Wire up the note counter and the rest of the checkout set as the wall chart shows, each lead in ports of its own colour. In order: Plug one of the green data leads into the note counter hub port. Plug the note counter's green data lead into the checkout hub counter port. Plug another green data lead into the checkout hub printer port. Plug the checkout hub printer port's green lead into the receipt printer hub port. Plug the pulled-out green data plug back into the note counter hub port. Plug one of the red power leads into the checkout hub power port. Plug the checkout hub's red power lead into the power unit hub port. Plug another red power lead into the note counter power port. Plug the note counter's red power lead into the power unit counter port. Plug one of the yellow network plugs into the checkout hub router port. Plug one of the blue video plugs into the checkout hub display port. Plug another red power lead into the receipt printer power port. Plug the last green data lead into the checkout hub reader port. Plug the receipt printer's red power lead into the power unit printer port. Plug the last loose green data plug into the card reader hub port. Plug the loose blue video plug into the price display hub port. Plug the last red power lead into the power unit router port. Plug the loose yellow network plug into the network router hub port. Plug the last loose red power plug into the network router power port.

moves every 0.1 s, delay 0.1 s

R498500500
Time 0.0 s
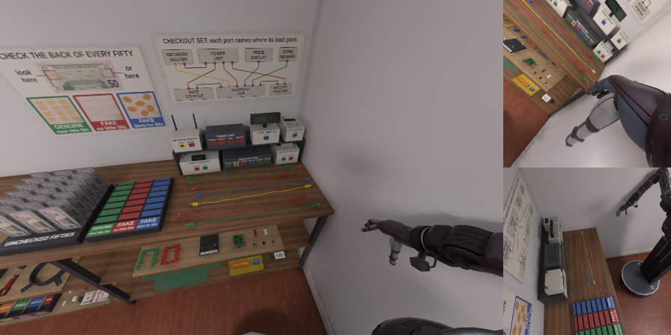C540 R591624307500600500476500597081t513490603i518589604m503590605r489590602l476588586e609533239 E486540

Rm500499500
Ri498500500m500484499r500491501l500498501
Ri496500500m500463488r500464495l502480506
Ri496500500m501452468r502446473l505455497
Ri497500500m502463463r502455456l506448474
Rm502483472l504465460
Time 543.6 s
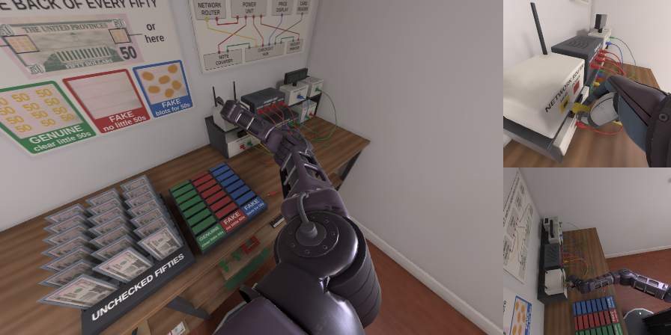C545 R483603423465581546579499562004t514527604i513550605m506537553r492536547l482535542e526575337 E448545

R497499501
R497499501500501501500
R498498501
R499498500500502501500
R498499500500502501500t501517494i503483493
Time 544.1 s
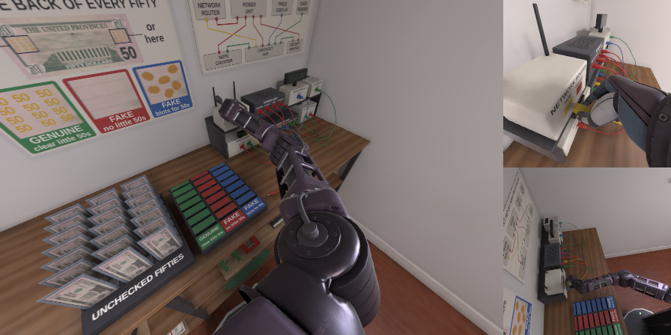C545 R482602424465581547580500560004t513527604i513550605m506537553r492536547l482535542e523575338 E448545

R498499500499502501500t502519493i504480492
R498499499t502522491i504478490
Rt503524490i505475488
Rt504527488i506473486
Rt504528487i506471485
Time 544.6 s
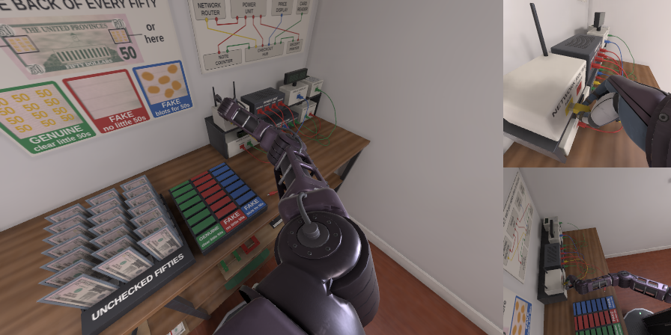C545 R482602424465581547581501559003t512528604i513549605m506537553r492536547l482535542e522575338 E448545

Rt505530485i507469483
R497500500t505532484i507468481
R496501501t505532483i507467480
R494501501
R493501502
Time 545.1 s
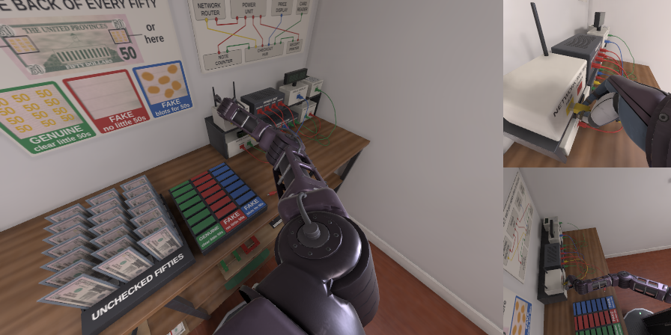C545 R481602424465581547581501559002t512529604i513550606m506537553r492536547l482535542e520575338 E448545

R493500502
R492500503
R491501504
R491501504
hold
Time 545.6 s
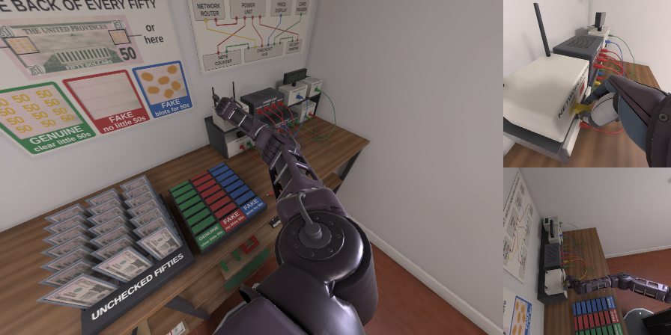C545 R479602426465581547581501558002t511529604i513550606m506537553r492536547l482535542e517575338 E448545

hold
hold
hold
R496501499t503517494i503481493
R499500498t499500500i500499500
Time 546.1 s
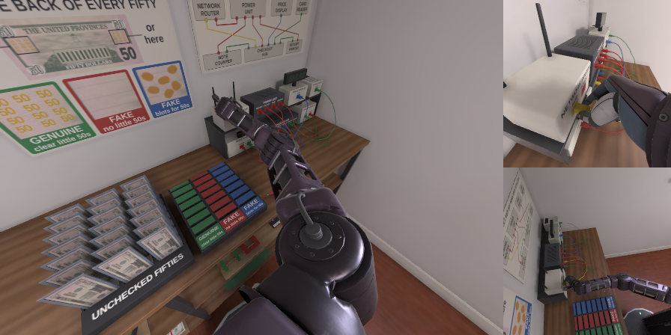C545 R479602426465581547581501558002t512529604i513550606m506537553r492536547l482535542e517575338 E448545

R500500498t500498500i500502500
R501500498t500496500i500503500
Rt500493500i500506499m500500502r500500501l500499501
R502497497i500506499m500499504r500498505l500499503
R506489492t501496501i500504499r500499504l500498505
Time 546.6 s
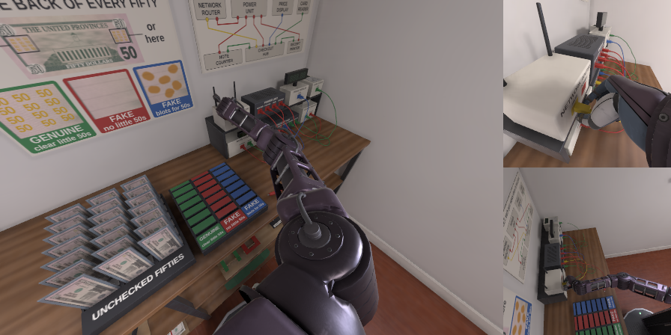C545 R480602425465581547581501559012t511523604i513557606m506537555r492535548l482534543e520575338 E448545

R510482487501500501500i500501500m500499506r500498504
R512482484504500506500i500499500m499500505r500500504l500500502
R512486484507500511500m499500505l501500501
R512490484509500515500m500500502r500501503l501500501
R511493484510500516500m500500502r500500502e543493491
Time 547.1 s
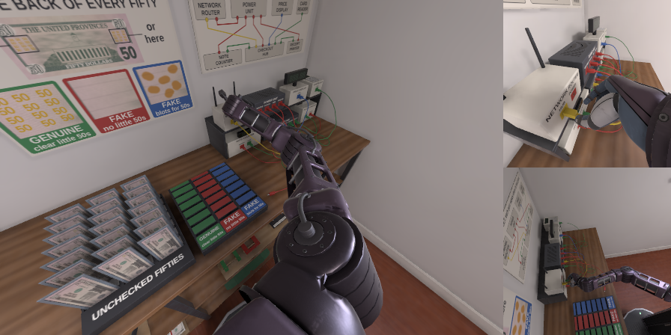C545 R485595418455571554581507559013t512521605i513558605m505536562r492534554l482533547e536575336 E448545

R510495484510499517500l500500501e541489490
R510496484510499517500l500500501
R510497484510500517500l500500502
R510498484509500516500
R507499487507499512500
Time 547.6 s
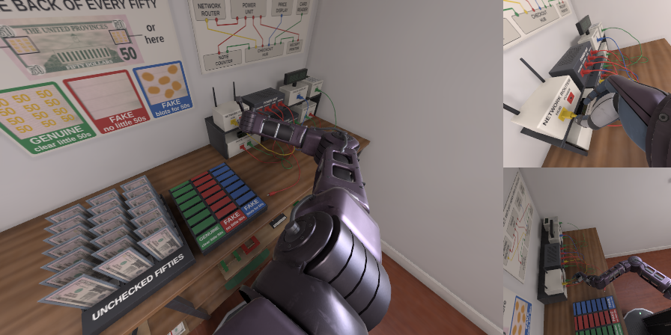C545 R490593411437544565577519562013t512521605i513558605m505536563r492534555l482533550e555568330 E448545

R503499490505499508500
R500500492504499506500e509505494
R502500493503500506500e508518492
R506501493503501506500e510520490
R509500492503498503500e512510490
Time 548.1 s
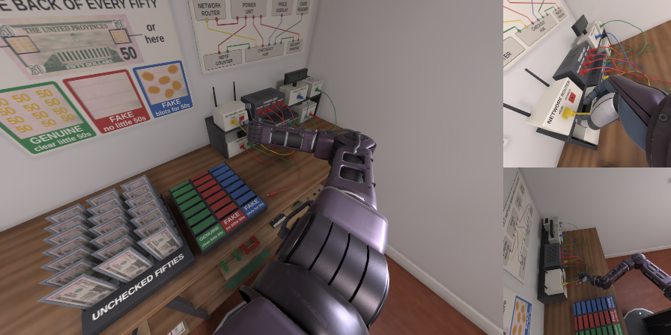C545 R492592407432530567573524564013t512521605i513558605m505536563r492534555l482533550e560570327 E448545

R508500490502492498500e517501488
R508499488502488495500
R509499486502486493500
R512499484502484492500
R514500483502483491500
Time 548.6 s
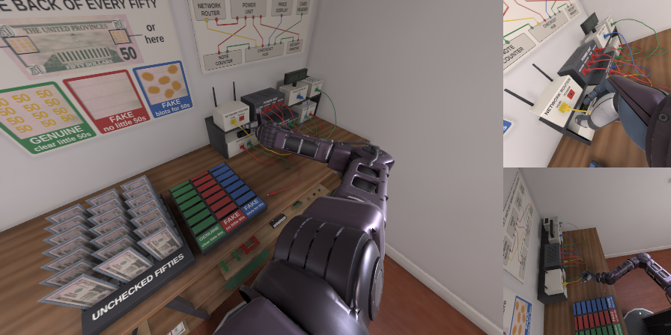C545 R497592400422535552560516579013t512521605i513558605m505536563r492534555l482533550e570574318 E448545

R515501484502483491500
R514503484502483492500
R514505484502483492500e517498481
R515506485502483491500e515496483
R517508486502482491500e514491485
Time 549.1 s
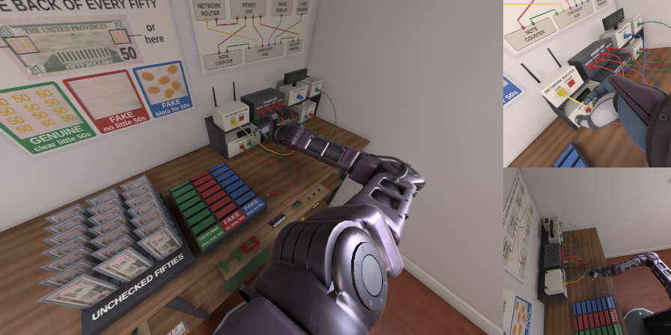C545 R504595391416546528535506594013t512521605i513558605m505536563r492534555l482533550e579575307 E448545

R518511486502482491500e513484488
R519513488502483491500e510485491
R520515490502483491500e506496492
R521518492502483491500e501516491
R521520492502482491500e496530491
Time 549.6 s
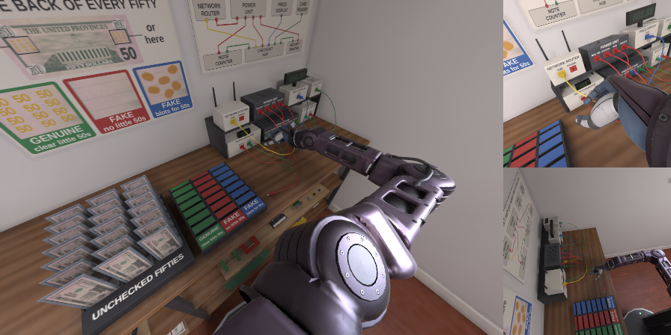C545 R516603385419559505505500600013t512521605i513558605m505536563r492534555l482533550e583573302 E448545

R520523490502482491500e492536493
R520526486502482492500e491532494
R518530482502482492500e493524494
R511532474502482491500
R502535468502484491500
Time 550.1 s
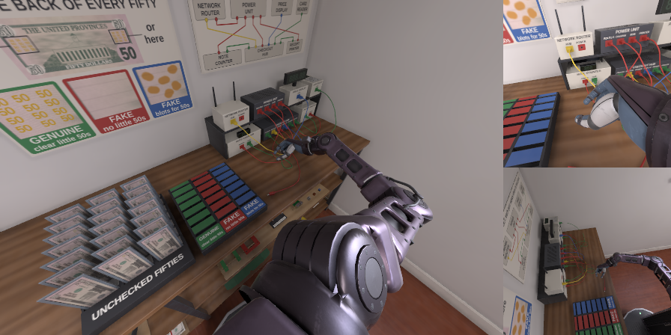C545 R526617376431570483474498596013t512521605i513558605m505536563r492534555l482533550e580587297 E448545

R500541471501487492500
R502546480501489494500
R505546488500492496500
R506540494500496498500
R506531496500498499500
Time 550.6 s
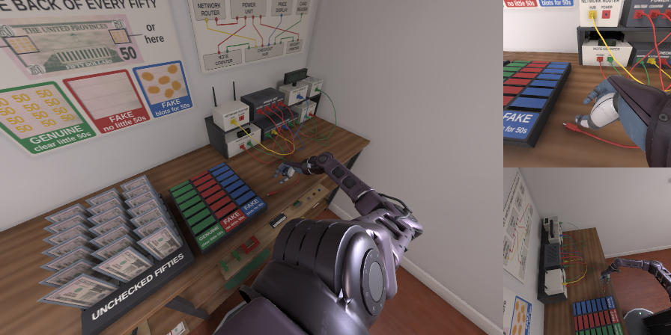C545 R528640366441576473457500590013t512521605i513558605m505536563r492534555l482533550e577596293 E448545

R505522498
R502512499
R500504499
hold
hold
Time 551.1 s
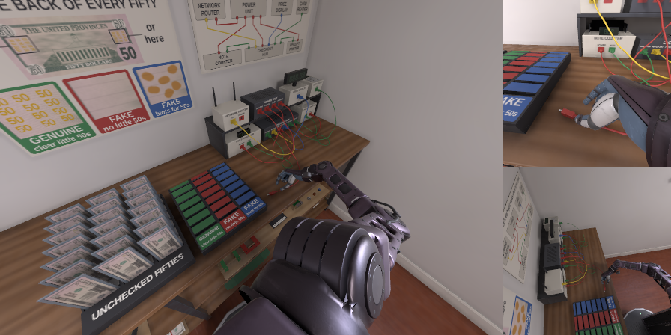C545 R530646366442576472457500590013t512521605i513558605m505536563r492534555l482533550e575599293 E448545

hold
hold
hold
R498499501
hold
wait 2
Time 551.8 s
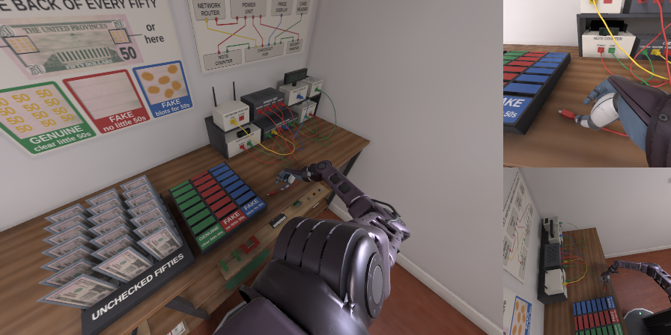C545 R530646366442576472457500590013t512521605i513558605m505536563r492534555l482533550e575598294 E448545

R492504495500502499500
R485508490500504499500e502502491
R483512489500505500500e501505490
R485515491500505500500e498508492
R490515495e496509495
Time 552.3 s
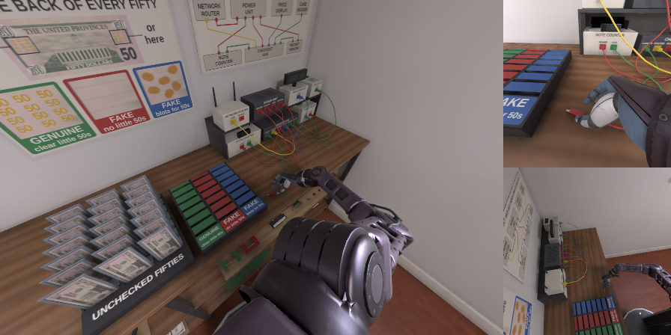C545 R524651363441577476462500593013t512521605i513558605m505536563r492534555l482533550e575600290 E448545

R495512497e495507498
R498508499e496504500
hold
hold
Rt499506500i500495500
hold
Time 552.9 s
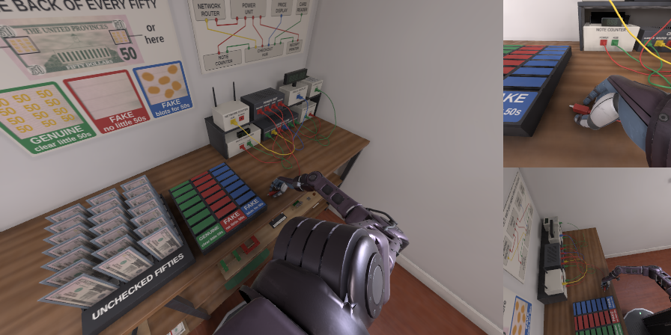C545 R523654363440577476463500593013t514521605i513558605m505536563r492534555l482533550e574602290 E448545

Ri500495500
Rt499506500i500494500
Rt498506500i500494500
Rt498506499i500493499
Rt499507499i501492499
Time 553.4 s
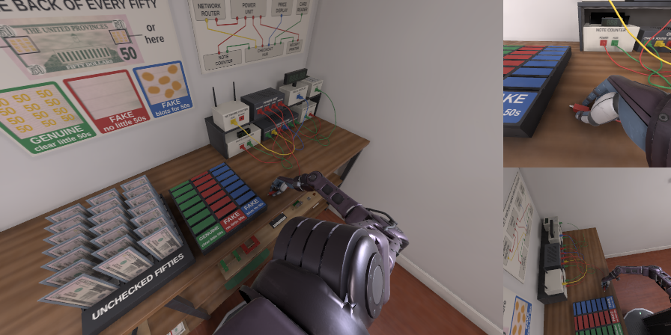C545 R523654363440577477463500593003t514529605i513552606m505536563r492534555l482533550e574602290 E448545

Rt499506498i501494498
Rt500514495i502486495m500500498r500500499l500500499
Rt501522491i504479491m500500497r500500497l500500498
Rt501525489i504477489l501500498
R500502499t501524490m500500497l501500498
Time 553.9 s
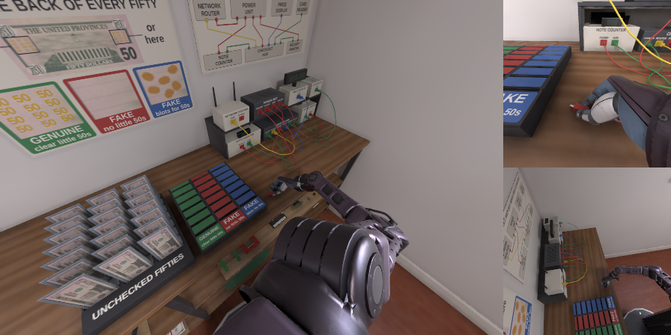C545 R523654363440577477463500593000t514531605i513550606m505536561r492534554l482533549e574602290 E448545

Rm500500497r500500498l501500498
Rt501523490r500500498
hold
Rm500500497r500500498l500500498
R499500499500501500500
R500489499
R500475499501503501500m500500498r500501498l500501498
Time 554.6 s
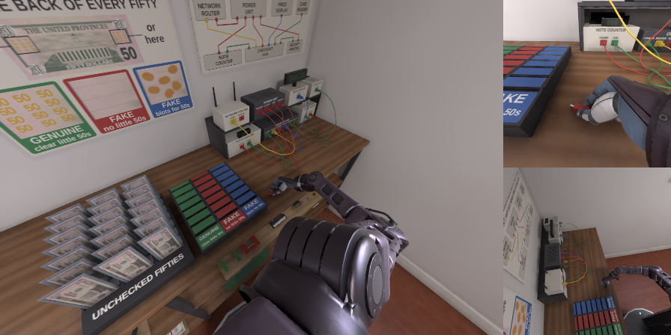C545 R523654362440577477464500593000t514531605i513550606m505537555r492534550l482533545e575601289 E448545

R500461501502507503500t501517493i503483493m500500498
R500453503503511505500t501514495i503486495m500501498
R500447507504513506500t500512496i502488496r499501499l500501499
R500447512504515507500t501515495i502485495
R501449520505516508500t501517493i501483493e504495497
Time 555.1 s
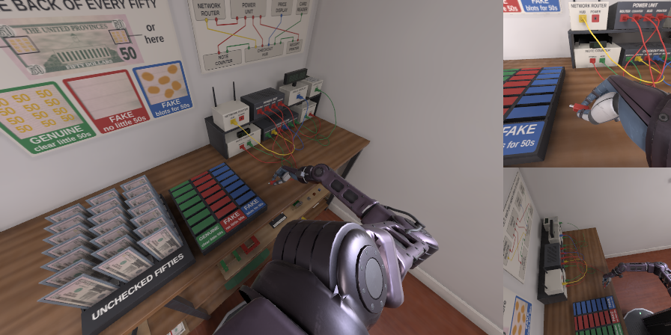C545 R523631365432573492480493598001t513531605i514550606m505537553r492535548l482534543e583592284 E448545

R501452527505517508500t502519492i503481492r500501499e499499503
R500457532505517508500t502521491i504479491e497498511
R497460534505517508500t503523490i505477489e494500516
R492464534504517507500i504477489
R488467533502518505500
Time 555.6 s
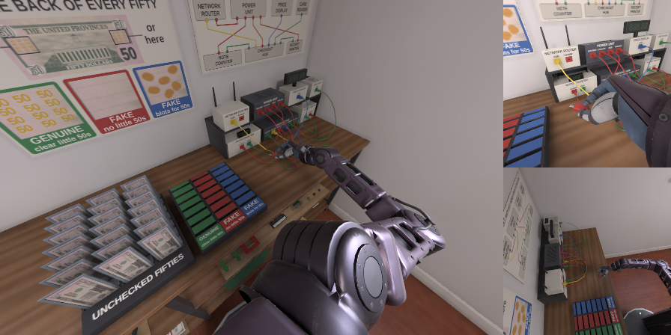C545 R523608381424563519512484598000t513531605i513550606m505538553r492536547l482535543e581593290 E448545

R482474535498519502500
R477483537495519499500
R474492537493519497500
R472498537492519497500
R472502535492519497500
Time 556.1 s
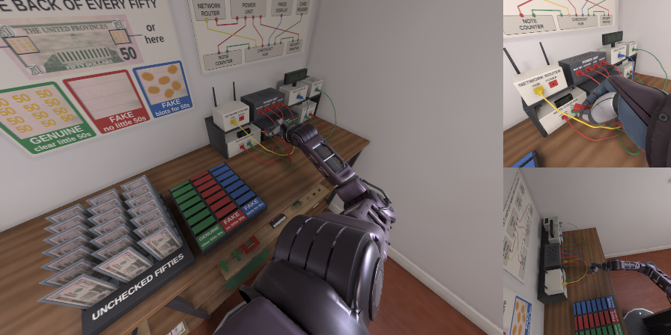C545 R514598401434564539543490590000t514531605i513549606m505538553r492536547l482535543e566594310 E448545

R473504534493518496500
R475505532493518496500
R476506530493518496500e455484534
R477506529492518497500e446491529
R477506528493517497500
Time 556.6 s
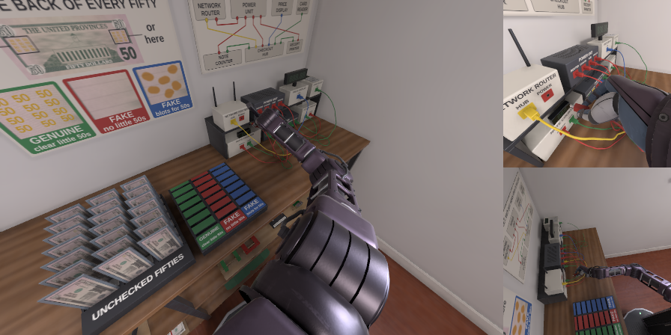C545 R501601419452573549570498572000t514531605i513549606m505538553r492536547l482535543e544586329 E448545

R478505522495511497500
R482505516497505498500
R490503508
hold
Rt502520491i504480491
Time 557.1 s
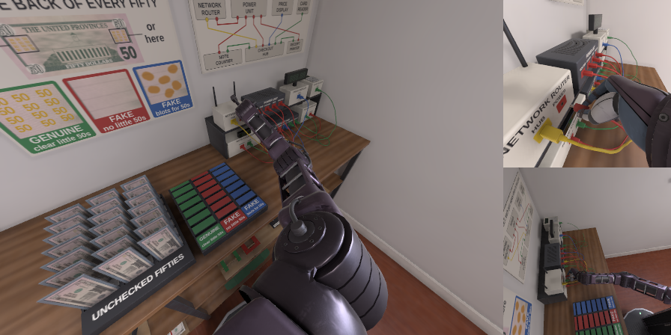C545 R494603428461577550579500561000t514531605i513549606m505538553r492536547l482535543e527584334 E448545

Rt501514495i502486495
Rt501511496i502489496
hold
R500500498
hold
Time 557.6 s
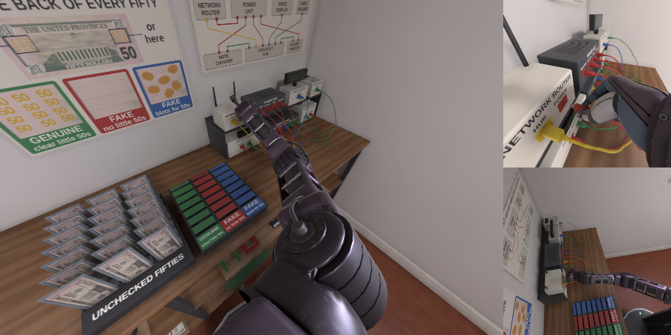C545 R494603428461577550579500562001t514530605i513550606m505538553r492536547l482535543e527585334 E448545

hold
R500499498
hold
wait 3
R498497501498502498500
R496495503496503497500
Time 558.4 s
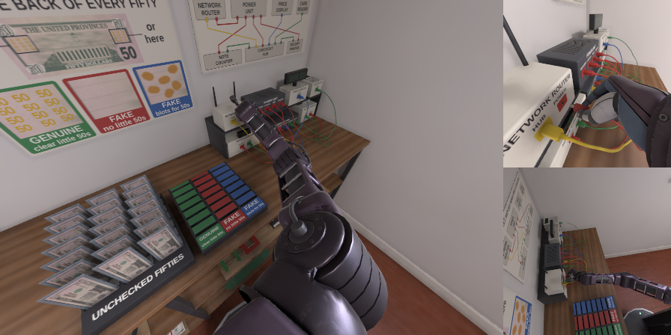C545 R494603428462578550579500561001t514530605i513550606m505538553r492536547l482535543e525584334 E448545

R494495504
R495497503499500499500
R497499503
R497499502
R497499501500501500500
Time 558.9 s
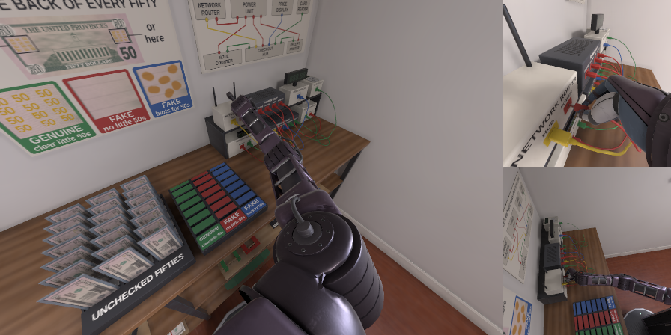C545 R492602431464580548580500560001t514530605i513550606m505538553r492536547l482535543e519581336 E448545

R498499501
R498499500500501501500
R498499500
R498499500500501501500t503513496i502487496
Rt503515495i502485495
